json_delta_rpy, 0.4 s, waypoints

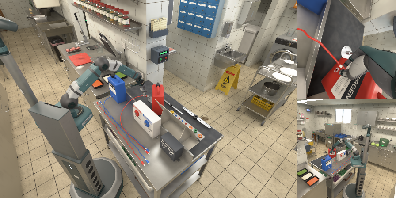R 587 -362 177, -24 -45 -86, 89 24 -38, 6, tips 16 29 125, 16 55 127, 7 45 62. Base. Camera -549 -802 1138, 72 26 -64, 34 -94 1

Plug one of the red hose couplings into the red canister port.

{"arm": {"position": {"x": -1.1, "y": 0.5, "z": -45.9}, "rotation": {"roll": -0.4, "pitch": 0.3, "yaw": 1.4}, "grip": 0.00, "thumb": {"thumb_x": 0.0, "thumb_y": 12.0, "thumb_z": -3.0}, "index": {"index_x": 2.0, "index_y": -14.0, "index_z": -5.0}, "middle": {"middle_x": 0.0, "middle_y": 0.0, "middle_z": -0.1}}}
